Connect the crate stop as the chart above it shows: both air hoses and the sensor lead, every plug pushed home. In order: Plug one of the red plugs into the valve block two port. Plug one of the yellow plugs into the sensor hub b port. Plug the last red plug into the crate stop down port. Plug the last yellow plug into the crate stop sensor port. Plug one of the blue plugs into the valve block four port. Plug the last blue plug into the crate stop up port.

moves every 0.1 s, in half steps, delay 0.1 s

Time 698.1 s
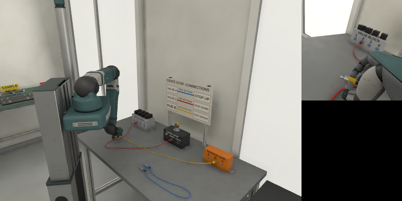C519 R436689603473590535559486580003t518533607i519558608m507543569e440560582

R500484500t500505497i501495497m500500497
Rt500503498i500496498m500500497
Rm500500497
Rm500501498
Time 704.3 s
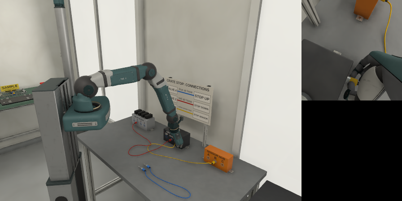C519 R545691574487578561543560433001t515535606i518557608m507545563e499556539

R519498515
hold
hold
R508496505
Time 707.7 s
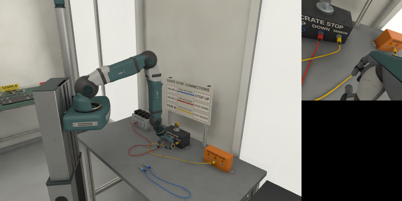C519 R519684543477597504595521522014t517526606i518567608m507543574e499539529

R446502454472430472500
R446504454470432474500
R448506454470434474500
R450508453468438474500
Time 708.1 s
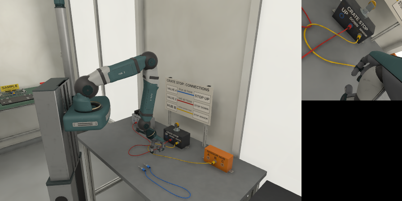C519 R509684532503597477576513563014t517526606i518567608m507543574e501542529

R452508453468440474500
R453508455468444474500
R459508461472452476500
R468506468477464482500
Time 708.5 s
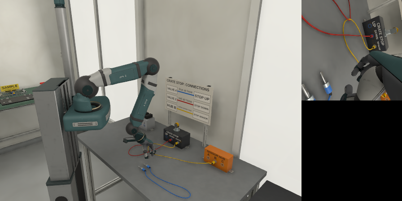C519 R500686523533587463548519586014t517526606i518567608m507543574e503551529

R483504481487480489500
R493502492496494496500
hold
hold
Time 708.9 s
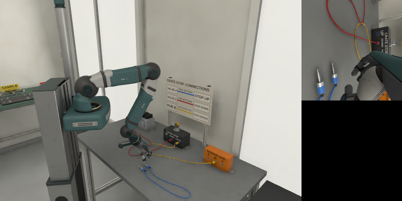C519 R498686521540583461541522589014t517526606i518567608m507543574e504554528

R504520494
R503538490500504500500
R503546490500504502500
R501544492
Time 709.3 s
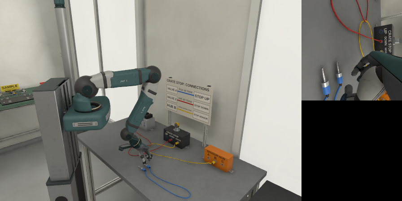C519 R498693519539583460543522588014t517526606i518567608m507543574e505561527

R500536496
R500528498500500500500
hold
R500504500
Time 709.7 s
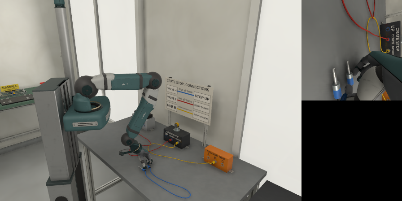C519 R499698518539583459543523587014t517526606i518567607m507543574e505567526

hold
Ri499501501
Rt501505500i500496501
hold
Ri501496501
Rt500503500i500495500
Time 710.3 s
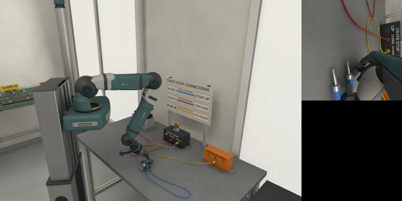C519 R499698519539583460543522587008t518530607i518564608m507543574e505567527

Ri501495500
Rt500502500i501495500
Rt500503500i500495500
Rt500500498i500499499
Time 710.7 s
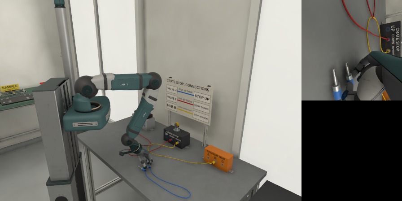C519 R499698519539583459543523587004t517532607i518559608m507543574e505567526

R500502498t501504497i501497498m500500498
R500502498t501508495i501494496m500500497
R500500498502502500500t501507497m500500497
R500500500508514501500t501507496m500500497
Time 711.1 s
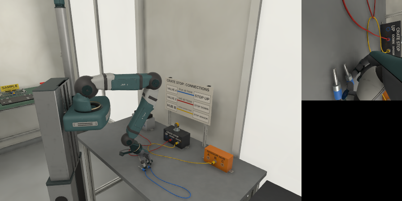C519 R498699518539583459543523587003t517533606i518558607m507543571e505567526

R502500500518526505500i501493496m500500497
R502502500524534504500m500500497
R502502500528540504500m500500497
R502502500528542504500
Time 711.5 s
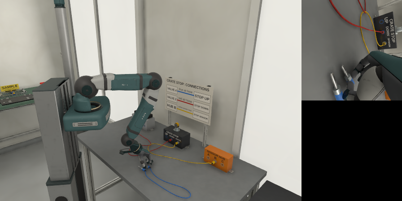C519 R498699519531588463557514581002t517533606i518558607m507543568e506567525

R502502500531540506500m500500497
R502502500530540504500
R502504498530542504500
R500504498532542504500m500501498
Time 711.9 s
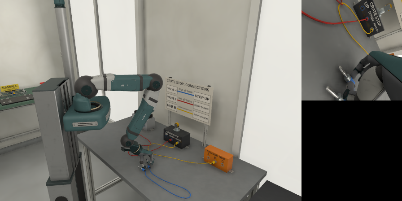C519 R498699519517596478581499559002t517534606i518559607m507543565e507569521

R500504498532540504500
R500506498532540504500
R500506498532540504500
R500506498532540504500
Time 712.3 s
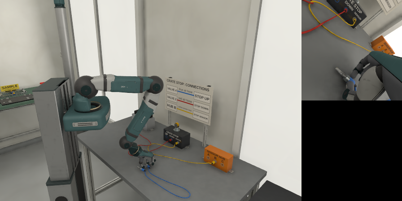C519 R498699520511599497595491531003t517534606i518559607m507544563e508572519

R500506498532538504500
R498506498534538504500
R498508496534538502500
R498508496534538502500
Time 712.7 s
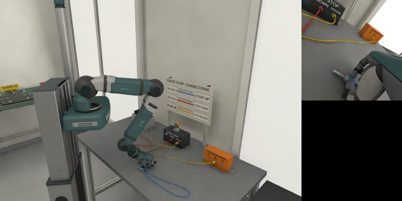C519 R498699520511598519599489500003t518534605i518559607m507544563e508576516

R498506496534538504500
R498504498536536503500t501507497i502491496m500501500
R496504498534536502500
R496506498530530502500
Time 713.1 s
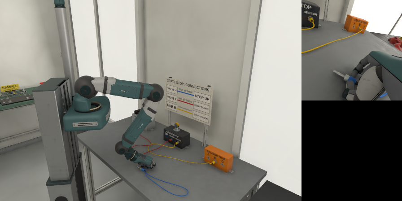C519 R497700521517590539596494471002t518535605i519558607m507545563e507582514

R498506498524524502500
R498504498514514501500
hold
hold
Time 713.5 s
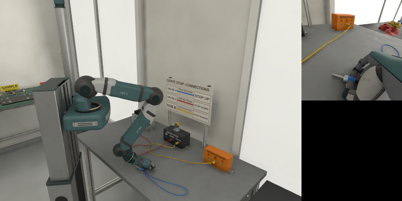C519 R497700521523584549591500458002t518535605i519558607m507545563e507584514

hold
hold
hold
R498482500
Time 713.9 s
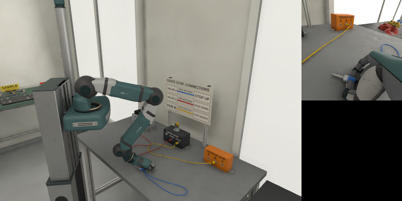C519 R497700521523584549591500458002t518534605i519558607m507545563e507584514

R498458500
R500436500t500505498i501492496
R500428500t500502499i500495497
R500452502i500495498
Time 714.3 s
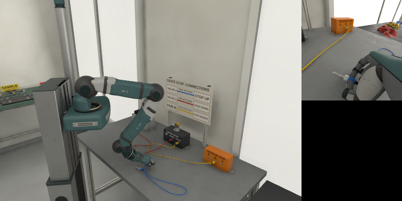C519 R497690520523584549591500458003t518534606i519558607m507545563e509573514

R500484502t500503499
Rt500502499
Ri501496498
hold
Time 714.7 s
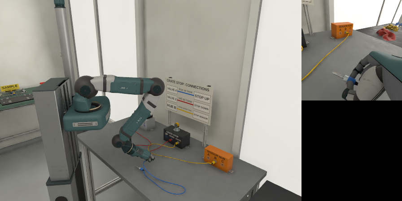C519 R497686521523584549591500458003t518534606i518558608m507545563e509571514

hold
hold
hold
hold
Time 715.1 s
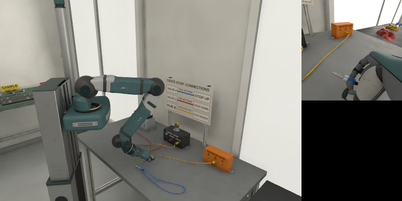C519 R497686521523584549591500458003t518534606i519558608m507545563e509572514

R494484527508498505500
R486468555517496511500
R478460580521494516500
R473456596524492522500t500503499i501495497
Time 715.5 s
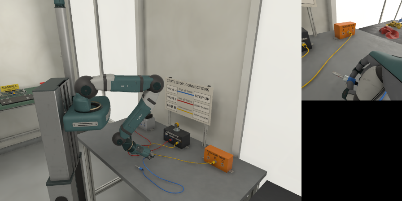C519 R495681529518581556591508460003t518534606i519558608m507545563e506564525

R472458604524494524500t500502499
R470464608522494526500t500503499
R468470613520496529500t500505498i501494497
R466476615516498531500i501493496
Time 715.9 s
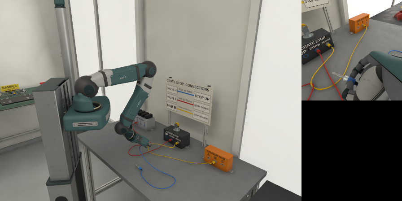C519 R489673551501572570589531467003t518534606i519558608m507545563e493548547

R466484615514502531500t500507497i501492495
R464492617512504531500i501491495
R464500617508508531500
R464506617506510530500t500509496i502490495
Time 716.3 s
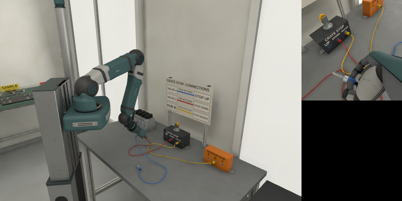C519 R482670576487562577579554469003t518534606i518557607m507545563e475537560

R464512615504512530500
R464518615502514528500
R464530611500516526500
R464542607498518526500
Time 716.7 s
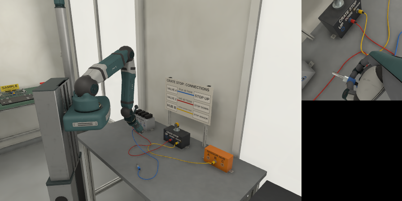C519 R475673602483556581562570464003t518534606i518557608m507545563e462537569

R469552602498520522500
R477558596495520520500
R496554586495516514500
R517542575497510508500
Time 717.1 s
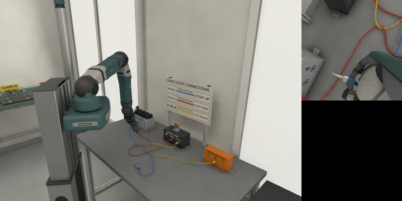C519 R470685624485556582544578455003t518534606i518557608m507545563e455549576

R530528558
R533518540498502500500
R522508520
Rt501507497i502491495
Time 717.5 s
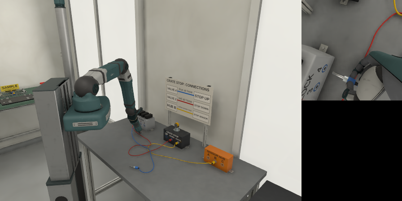C519 R476691635487557581540578452003t518534606i518557608m507545563e456557577

Ri502492495
Rt500503499i501495497m500500499
hold
R502500500
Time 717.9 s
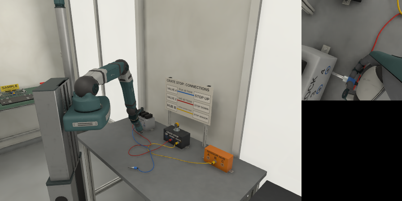C519 R476691635487557581541578452003t518533607i519557608m507545563e456557577

R504500502496498500500
R506500504492496501500
R508498505490496503500
R511498509492498503500
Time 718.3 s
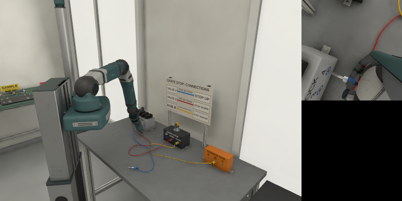C519 R477691636486560579541576450003t518533607i519557608m507545562e457557577

R513500511494498500500
R513500511
R509500507
R504500502
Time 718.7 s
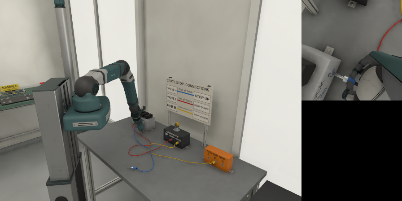C519 R479691638484563576541575448003t518533607i519557608m507545562e458558576

hold
hold
hold
hold
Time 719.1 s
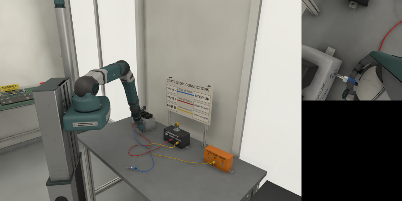C519 R480691638484563576541574448003t518533607i519557608m507545562e458558576

hold
R502500500t500505498i501494496m500500501
R502500502498500500500t501508497i502491495
R502500502t501508496i502491494
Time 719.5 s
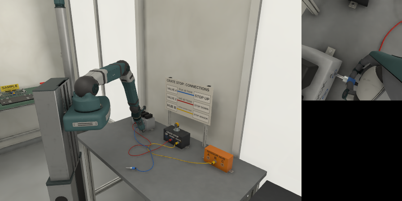C519 R480691638484563576541574447003t518533607i519557608m507545562e458558576

R502500502t501509496i501490494
R504498504
R504498506
R506500506t501510496
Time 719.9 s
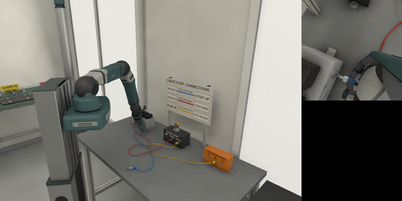C519 R480691639484563576541574447003t518533607i518557608m507545563e458558576

R509500507t502512494i503488492
R511500511t502514493i503486491
R511498513t503516492i504484490
R511498511t503518490i504483488
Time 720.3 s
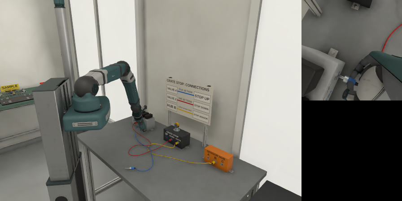C519 R482691640484563576541574447003t517534607i518557608m507545563e458559576

R513498513t503519489i504481486
R515498517
R518498521
R518498521t505519490i504481486
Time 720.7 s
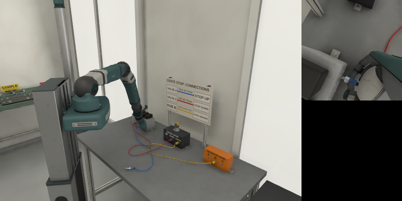C519 R483691641484564576542574447002t515534606i519557608m507545563e459560576

R515496519500500500500
hold
R509496511
hold
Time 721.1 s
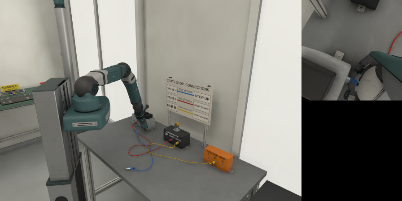C519 R485691643484564575541574446002t515534606i518557608m507545563e459561576

hold
R502498504
R500500498
R498500498
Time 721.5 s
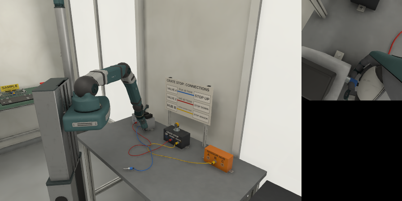C519 R485691643485563576542574447002t515534606i518557609m507545563e459561576

hold
hold
hold
hold
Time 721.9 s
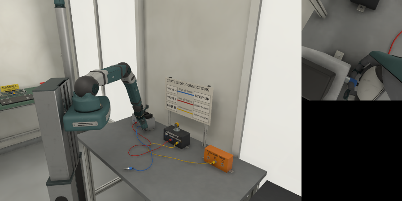C519 R485691643484563576542574447002t515534606i519557609m507545563e459561576

hold
hold
Rt506519490
hold
